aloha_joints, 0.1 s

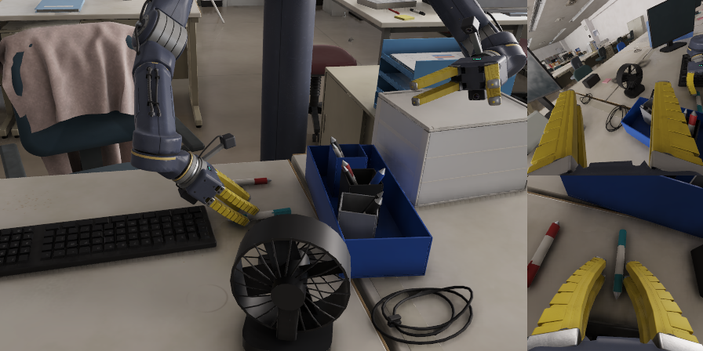R joints 50 10 -44 32 119 -102 104, 646 -80 23, -26 69 -68, 93 36 0, 31. L joints 17 40 -16 101 96 -30 130, 684 280 302, 79 -61 -7, -60 -75 -27, 110. Camera 1582 -21 614, -88 -2 -48, -4 100 2
[0.295, 0.702, -0.271, 1.769, 1.676, -0.521, 2.261, 1.00, 0.867, 0.181, -0.776, 0.566, 2.073, -1.773, 1.810, 0.28]

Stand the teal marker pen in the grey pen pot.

[0.295, 0.702, -0.271, 1.768, 1.677, -0.521, 2.260, 1.00, 0.863, 0.189, -0.779, 0.579, 2.081, -1.797, 1.810, 0.27]
